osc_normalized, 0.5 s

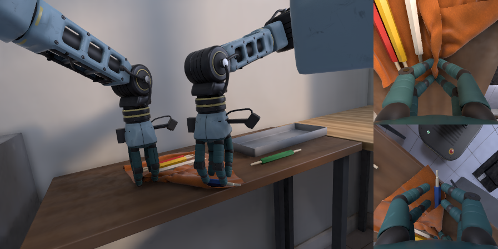R 319 74 27, -1 0 -100, -57 82 0, 19, tips 19 -18 131, 19 18 131, -19 18 131, -19 -18 131. L 444 188 16, 0 0 -100, -99 15 0, 0, tips 19 7 132, 19 -9 132, -19 -9 132, -19 6 133. Base. Camera -17 326 216, 85 -49 -18, -51 -85 -11

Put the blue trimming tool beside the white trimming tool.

[0.018, 0.042, -0.052, 0.000, 0.000, 0.000, 0.75, 0.000, 0.028, 0.001, 0.000, -0.033, -0.001, 0.000, -0.027, -0.001, 0.000, 0.027, -0.001, 0.000, 0.000, 0.000, 0.000, 0.000, 0.000, 1.00, 0.000, 0.000, 0.000, 0.000, 0.000, 0.000, 0.000, 0.000, 0.000, 0.000, 0.000, 0.000, 0.000, 0.000, 0.000]
